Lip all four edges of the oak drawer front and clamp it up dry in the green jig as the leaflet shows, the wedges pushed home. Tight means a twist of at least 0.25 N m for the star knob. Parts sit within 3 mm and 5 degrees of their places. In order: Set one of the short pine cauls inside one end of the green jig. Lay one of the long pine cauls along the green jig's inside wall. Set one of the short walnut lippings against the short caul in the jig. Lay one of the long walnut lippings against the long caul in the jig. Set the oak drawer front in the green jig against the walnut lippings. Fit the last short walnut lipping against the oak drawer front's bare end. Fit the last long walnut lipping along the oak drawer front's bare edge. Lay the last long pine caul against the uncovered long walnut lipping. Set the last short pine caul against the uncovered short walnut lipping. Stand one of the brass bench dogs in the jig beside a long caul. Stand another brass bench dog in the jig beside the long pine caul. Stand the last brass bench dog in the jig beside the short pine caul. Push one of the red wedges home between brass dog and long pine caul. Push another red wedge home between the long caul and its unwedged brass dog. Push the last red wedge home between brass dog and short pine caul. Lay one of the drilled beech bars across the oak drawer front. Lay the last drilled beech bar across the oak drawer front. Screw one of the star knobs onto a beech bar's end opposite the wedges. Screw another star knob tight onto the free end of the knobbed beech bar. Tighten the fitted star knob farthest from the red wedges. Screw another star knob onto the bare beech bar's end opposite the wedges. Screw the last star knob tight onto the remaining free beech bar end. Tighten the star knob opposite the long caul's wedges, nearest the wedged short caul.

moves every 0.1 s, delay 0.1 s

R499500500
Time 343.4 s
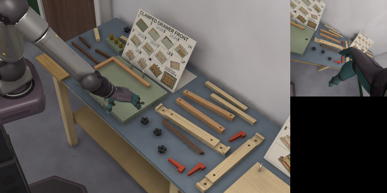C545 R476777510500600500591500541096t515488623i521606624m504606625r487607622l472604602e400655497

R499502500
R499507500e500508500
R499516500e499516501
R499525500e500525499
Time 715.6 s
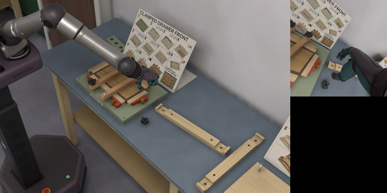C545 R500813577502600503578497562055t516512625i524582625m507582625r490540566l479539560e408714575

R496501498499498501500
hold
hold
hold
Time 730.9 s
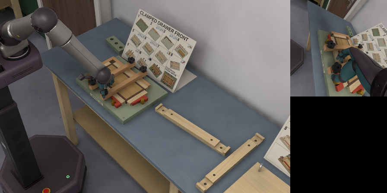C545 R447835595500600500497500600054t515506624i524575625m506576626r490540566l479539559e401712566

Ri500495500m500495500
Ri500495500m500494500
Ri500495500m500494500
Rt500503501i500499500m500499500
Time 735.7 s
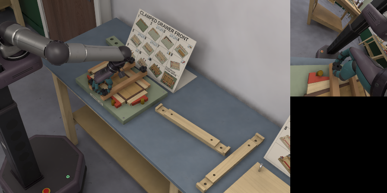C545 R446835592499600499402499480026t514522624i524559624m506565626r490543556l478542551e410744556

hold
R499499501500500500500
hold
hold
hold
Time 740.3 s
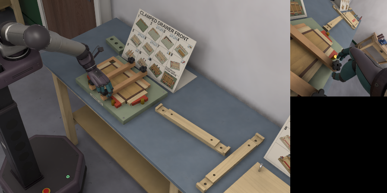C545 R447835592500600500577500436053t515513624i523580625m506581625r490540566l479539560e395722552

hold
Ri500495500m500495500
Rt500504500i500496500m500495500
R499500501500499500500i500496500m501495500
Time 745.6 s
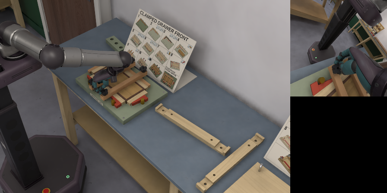C545 R445834592498600500401499515000t507557614i525553623m509561627r490543556l478542551e406746552

Rt511508497i496488495m499477488
hold
R499500501500500500500
Rt511509496i497487494m497476487
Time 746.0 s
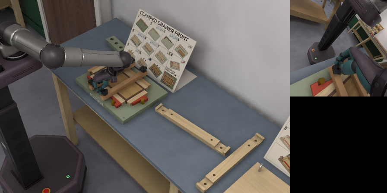C545 R444834591497600499401497515000t507557615i524553624m508559628r490543556l478542551e406746552

hold
R502500502
Ri497491496
R504500503500500498500t508503499i498496497m499481489r500500501l500500501
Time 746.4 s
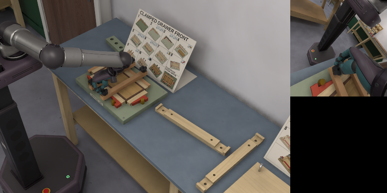C545 R444834591496600499401497515000t509558615i523549623m506559628r490543556l478542551e406746551

R507501506501500497500t505483506i501509501m500499496r500499502l501498503
R509502507501499496500t504461509i502525503m500514498r500498506l501498504
Rt501459510i501522502m498520499r500498509l501498507
Rt502450509i499523500m499518499
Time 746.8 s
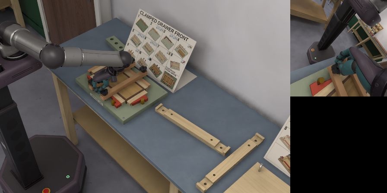C545 R445834593498600500401498515000t516554614i525566625m507567626r490541560l479540554e406746552

Rt501449508i499511500m499509499
Rt500448504l500500502
Rt500450502
Rt500450501i500499500
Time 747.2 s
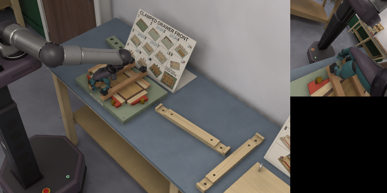C545 R444833594499600500401499514034t516532619i524581626m506581626r490540566l479539559e406745552

Rt502452500
hold
Rt503455500
Rt503457500
Rt503459500
Rt504460500
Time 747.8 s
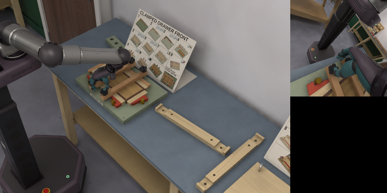C545 R444832594499600500401499514036t517530622i524580625m506581626r490540566l478539560e406744552

Rt504461500
Rt505462500
Rt505463501
R507510495500493499500t506464501
R507510495500482499500t505466502
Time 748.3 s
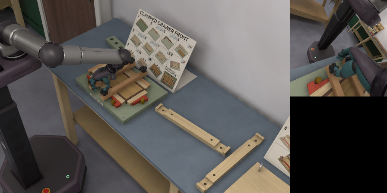C545 R444832594499600500401499514035t517531620i524580625m506581626r490540566l478539560e406744552

R507510496500467499500t504467502
R507509496500454499500t503469502
R507509497500446500500t503469503e515495519
R507508499500443500500t502470503e512493517
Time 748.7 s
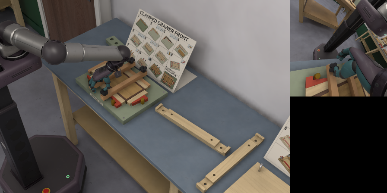C545 R444833593500600500401500483034t518531618i524580625m506581626r490540566l478539560e409743555

R507507500500441500500t501471504e508490514
R505508502500441500500e504488510
R503508503500440500500t498478503e500486506
R502508504500441501500t496479503e497485503
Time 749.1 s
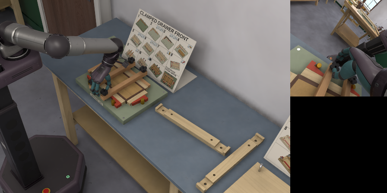C545 R446833592501600500434500425042t522523619i524580625m506581626r490540566l479539560e411738559

R500508504500440501500t494480503e492483499
R499507503499440501500t493490502e488482496
R499500501499441500500t496506502e481477491
R498499501499442500500t498509502
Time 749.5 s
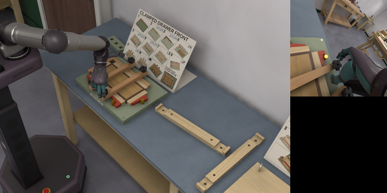C545 R447835593500600500498500400061t517504622i524580625m506581626r490540566l479539560e408732559

R499499500500442500500e471478483
R499499500500442500500t500503501
R499499500500443500500e461480477
R498499501500443499500
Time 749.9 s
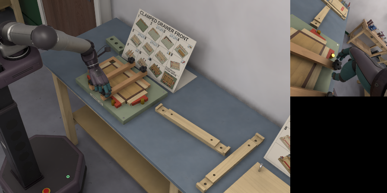C545 R447835593500600500563500422053t515513624i524580625m506581626r490540566l479539560e399724554

R499499501500443499500e462476487
R499499500501442499500
R499499500501442500500
R499500500501442500500
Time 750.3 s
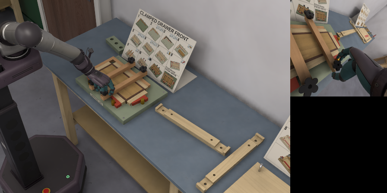C545 R447835593500600499598500480052t515513624i524580625m506581626r490540566l479539560e386716549

R499500499500443500500
R499500499500443500500
R499499498501443500500e500506496
R499499499501443500500
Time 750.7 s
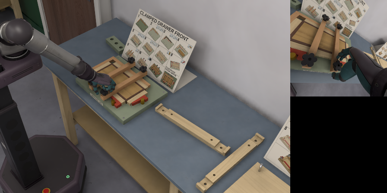C545 R447835593500600499588500547052t515513624i524580625m506581626r490540566l479539560e380713548

R500499499501448500500
R500499500500457500500
R500500499500472501500
R500500500500485500500
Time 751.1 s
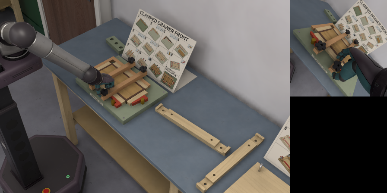C545 R447835593500600500543500590052t515513624i524580625m506581626r490540566l479539560e384717547

hold
hold
R499499501
hold
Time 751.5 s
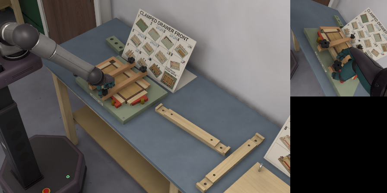C545 R447835593500600500531500595052t515513624i524580625m506581626r490540566l479539560e386718547

hold
hold
R500499502
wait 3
Rt500501500i500499500m500498500
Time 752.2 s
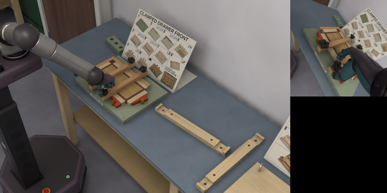C545 R447835593500600500531500595052t515513624i524580625m506581626r490540566l479539560e386718548

Rt500505500i500495500m500495500
Rm500495500
Rt500504500i500495500m500495500
Rt500504500i500495500m500495500
Rt500504500i500495500m500495500
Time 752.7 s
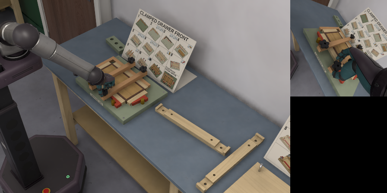C545 R447835593500600500531500595043t515518624i524575626m506575626r490540566l479539560e386718548

Rt500499500i500495500m500494500
Ri500495500m500494500
Ri500494500m500500499
Ri500494500
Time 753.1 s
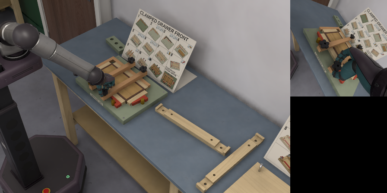C545 R447835593500600500531500595037t515517625i524569626m506570626r490540566l479539560e386718548

Rt500502500i500499500m500498499
Rt501516498i499493498m500491498r500500499l500500499
Rt502528493i498487496m499485496r500500497l501500497
Rt503535489i498483494m499482494
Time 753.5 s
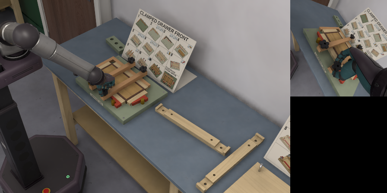C545 R447835593500600500531500595033t516519625i524566626m506569625r490540565l478539559e386718548

Rt501529491i498485495m499484494r500500497l501501497
Rt500522494i498488496m500487495r500500497l501501497
Rt500526493i498486496m500486495
Rt501529491i498485495m500484494r500500497l500500498
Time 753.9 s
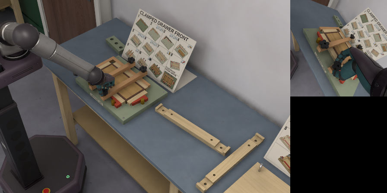C545 R447835593500600500531500595032t516520624i523566625m506569625r490540561l479540555e386718548

Rt501533489i498483494m499483493l500500498
Rr500501497l500500498
Rt501532489l500501498
Rr500501498
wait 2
R499499500500514500500m500482493r500501499l500501499
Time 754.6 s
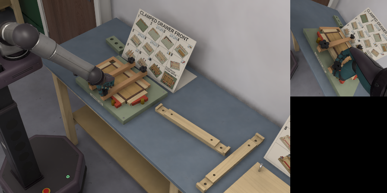C545 R447835593500600500531500595031t516521624i523566625m506569625r490541557l478541552e386718548

R500499500500528500500
R500499499500541500500t500529491i499486495m500484493r499501499
R500499499500548500500t504531491m499482493r499501499
R501499498500552500500t507532490m498481492
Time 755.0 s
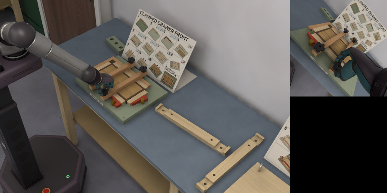C545 R447835594500600501560500580027t512523624i524562624m507569625r490542556l478542551e383716547

R501499497500553500500t507529491m498480492r500501500
R501499497499553500500t510528491
R501499497499552500500t515527491e507502502
R501499496499542500500t519529490i496487496m499476490
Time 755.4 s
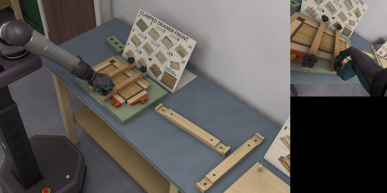C545 R447835594500600501595500531020t502529622i526559623m506567625r490543556l478542551e380714547

R500500500500500500500t523529490
Rt525530489i495487496m498475489
Rt527531489i495487496m498475490
hold
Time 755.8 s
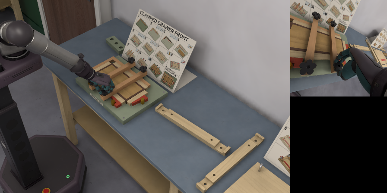C545 R447835594500600501597499524018t502528622i525557624m501565625r490543556l478542551e381714547

Rt526534486m506479491
Rt521534487m507478490
Rt512517496i498493497m502489496
Rt499499500i499499499m493499499
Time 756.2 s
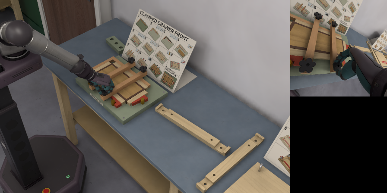C545 R447835593500600501597499525020t506527623i525558625m505565626r490543556l478542551e380714547

Rt499497500i499502500m494501500
Rt500496500i500504500m496503500
Rt505490500i501516500m499510499r500498502l500499502
R499500500t510484501i499523500m501518498r500497504l500499503
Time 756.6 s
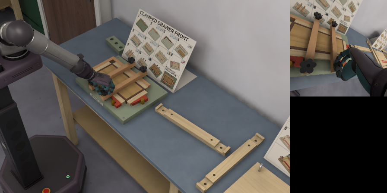C545 R447835594500600501597500524027t503523623i525560625m498569626r490543556l478542551e381714547

Rt509490501i499526499m504513499r500498507l501498506
Rt506497501i498513500m506504500l501499504
Rt503502501i500501501m505498501l500500503
Ri500495501m504497500r500500502l500500502
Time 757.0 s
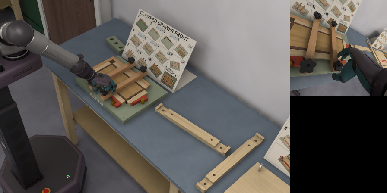C545 R447835594500600501597500524058t514511624i523586625m503583625r490540563l478540556e381714547

R500492502500499500500r500500502
R502480503500497500500r500500502
R511475510500489500500i500499500r500500502l500500501
R522480520500478500500
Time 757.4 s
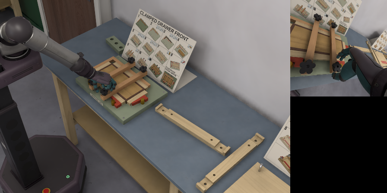C545 R448831594500600501597500526053t515513625i524581625m506580625r490540565l478540558e380711549

R531488529500468500500
R536493533500464500500l501499501
R537495533500462500500
R536496533500462500500
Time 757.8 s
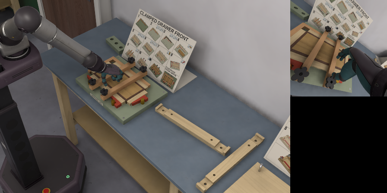C545 R458827604499600501581500559053t515513625i524580625m506580625r490540566l478539559e388706559

R536497533500462500500
R535497533500463500500
R536496533500463499500
R535496532500463499500
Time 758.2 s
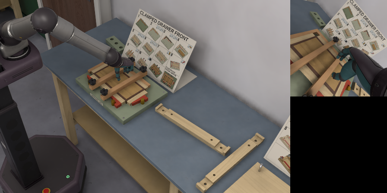C545 R472826615499600500546500589053t515513625i524580625m506580625r490540566l479539560e401712566

R535496533500463499500
R535496533500463500500
R536497533500463500500
R536498532500463500500
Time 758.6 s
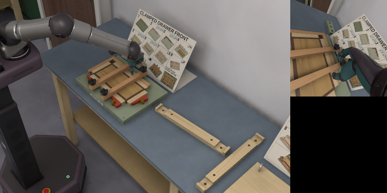C545 R484825626500600500503500600053t515513625i524580625m506580625r490540566l479539560e415724575

R530504528500468499500
R522511521500476499500
R512513512499486499500
hold
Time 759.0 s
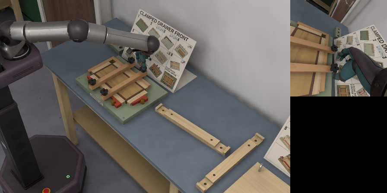C545 R495828636500600500468500595053t515513625i524580625m506580625r490540566l479539560e427741590

R501503501500498500500
hold
hold
hold
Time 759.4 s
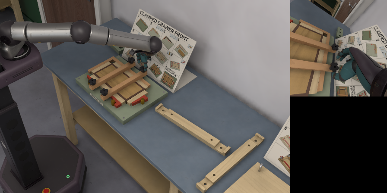C545 R496829636500600500464500593053t515513625i524580625m506580625r490540566l479539560e429746594

hold
hold
R498498500
R497498499
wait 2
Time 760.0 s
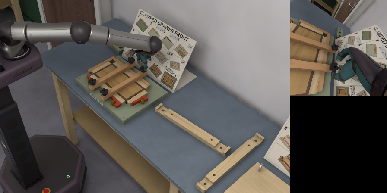C545 R495829636500600500464500593053t515513625i524580625m506580625r490540566l479539560e429746593

hold
R499500500t500501500i500499500m500499500
R499505500t500505500i500495500m500495500
R500510500
R500513500t500505500i500495500m500495500
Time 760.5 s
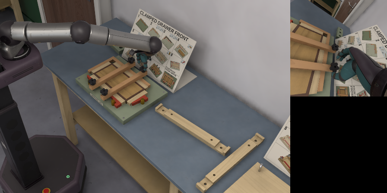C545 R495830636500600500464500593050t515514625i524579625m506579625r490540566l479539560e429746593

R500513500t500505500i500495500m500495500
R498510500t500504500i500495500m500496500
Rt500505500i500495500m501496500
R499501500t500500499i500495500m501496500
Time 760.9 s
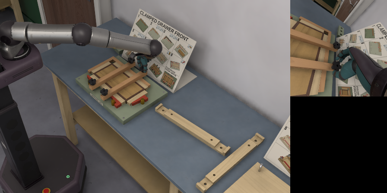C545 R496834636500600500464500593037t515520625i524572625m506572625r490540566l479539560e429750594

R499500500i500495500m500495500
Rt500499500i500495500m500501500
Ri500495500
Ri500494500
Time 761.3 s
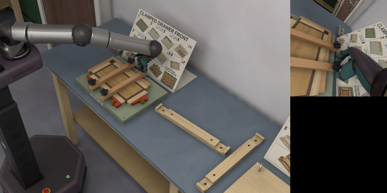C545 R496835636500600500464500593034t515520624i524566626m506570625r490540566l479539560e430750594

Rt501510498i499495498m500494498r500500499l500500499
Rt501517496i499492497m499490497r500500497l500500497
R499499499500502499500l501500497
R499499500500513499500t500518496i498490497m500490497r500500497
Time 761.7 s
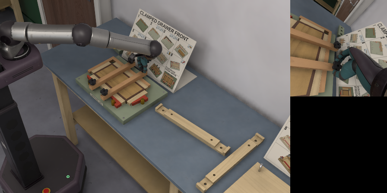C545 R496835636500600500464500593029t516522624i524564625m506569625r490540565l479539558e430750594

R499498500500527500500t500520495i498489497m500489497r500500497l501501497
R500498500500540500500t501523494i498487496m500487496
R501498500500548500500t504526492i497487495m499486495r500500497l500500498
R502498500500552499500t508529490i497486494m499484494r500500497l500500498
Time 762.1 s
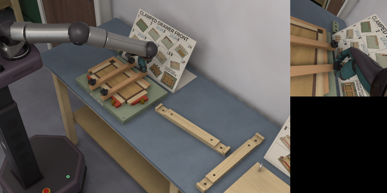C545 R495835636500600500489500599026t511524624i525562625m506569625r490540561l479540555e427743588

R502498499500552499500t510530490m499484494l500500498
R502498499500542499500t511530490i496486495r500501497l500501498
R501498499500531499500t512530490
R501498499500523499500
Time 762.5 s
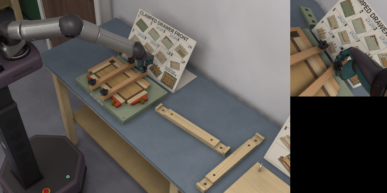C545 R496835636499600500544501590023t508526623i526561625m505567625r490540558l479540552e422730584

R502498498500520499500t514530489i496485494r500501499l500501499
R502498498500520500500
R502498498499519500500
R501498499499519499500t515529489i495484493r499502499
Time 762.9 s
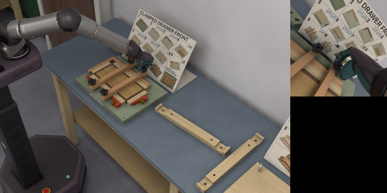C545 R496835636499600500565500576023t509526623i526561625m505567625r490541557l478541551e420725587

R501498499499518499500
R501498498500518499500
R501498498500518500500t516529489i495485494
R501498498500519500500
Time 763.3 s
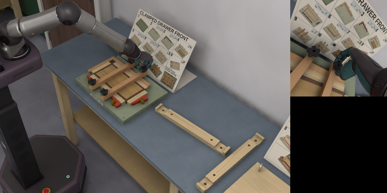C545 R496835636499600500578501562022t509527623i526561625m505566624r490543556l478541551e420720592

R501498498499519500500
R501498498499518499500t517529489i495483494m501486494
R501498498499518499500
R501498498500517499500
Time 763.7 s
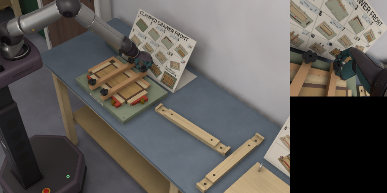C545 R496835636499600500589501545023t510527623i526562625m505566624r490543556l478541551e419717600

R501498498500517500500t517529489i494482493
R500498498500517500500
R500498498499518500500t518530488i494482492
R499499500500500500500
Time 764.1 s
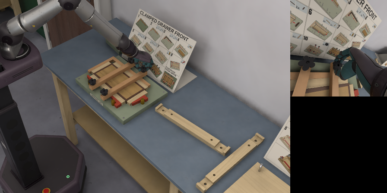C545 R496835636499600500596501528023t511526623i527562625m505566624r490543556l478541551e418714610

hold
hold
R499499500
hold
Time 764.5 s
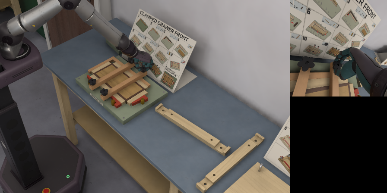C545 R496835636499600500596501529023t514526623i527563625m505566624r490543556l478541551e418714609

Rt516530488i494480492
R499499500500503500500
R499499500500506500500
R499499500500509500500
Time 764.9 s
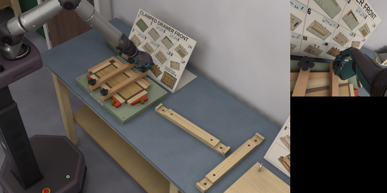C545 R496835636499600500596501529023t514526623i527562625m505566624r490543556l478541551e418714609

R499499500500512500500
R499499501500512499500
R499499501499510499500
R499499501499508500500
